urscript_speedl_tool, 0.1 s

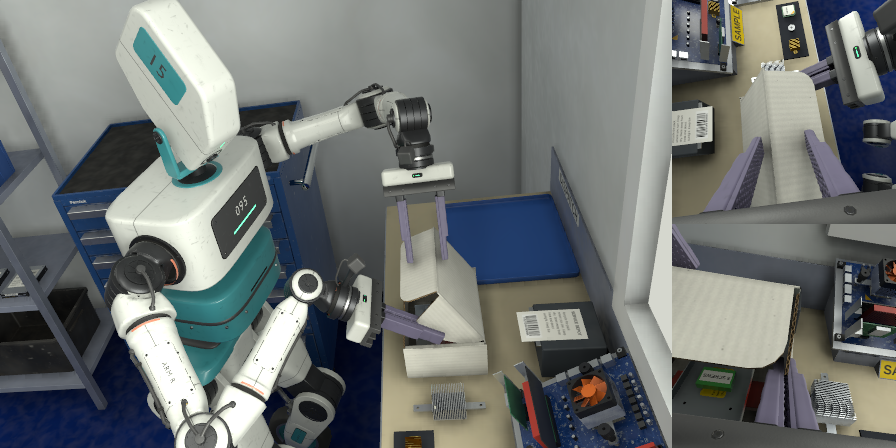R 43 843 823, 85 52 -7, -8 0 -100, 2. L 48 741 931, -1 90 -43, -100 2 8, 53. Base. Camera 946, -10 57 82, 99 17 0

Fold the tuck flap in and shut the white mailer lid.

speedl(in_tool([0.000, 0.000, 0.000, 0.00, 0.00, 0.00]), a=5) # right
rq_move(255) # right
speedl(in_tool([-0.003, -0.005, 0.016, 0.00, 0.00, 0.00]), a=5) # left
rq_move(151) # left
set_base([0.000, 0.000, 0.00])
